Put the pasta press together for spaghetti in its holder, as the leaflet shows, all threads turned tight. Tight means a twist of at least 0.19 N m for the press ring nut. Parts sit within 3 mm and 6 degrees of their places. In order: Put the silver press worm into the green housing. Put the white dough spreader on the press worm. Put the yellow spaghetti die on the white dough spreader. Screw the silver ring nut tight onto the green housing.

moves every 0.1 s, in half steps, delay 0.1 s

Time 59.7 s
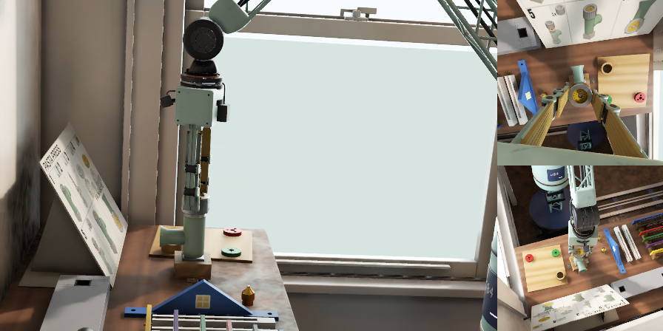C514 R480624682500600500520500598058e569462684

R500502500500536500500
R500502500500566500500
R500502500500582500500
R500502500500584500500
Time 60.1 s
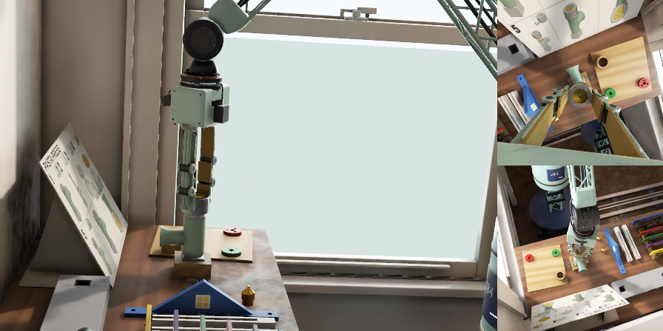C514 R480624682500600500556499583058e569462684

R500502500500582500500
R501502501500582500500
R501502501500584500500
R501502501500584500500
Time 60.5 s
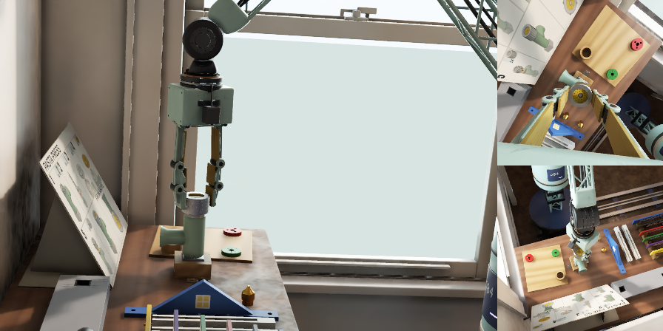C514 R480624682500600500593500536058e569462684

R500502500500584500500
R500502500500582500500
R500502500500582500500
R501502501500582500500
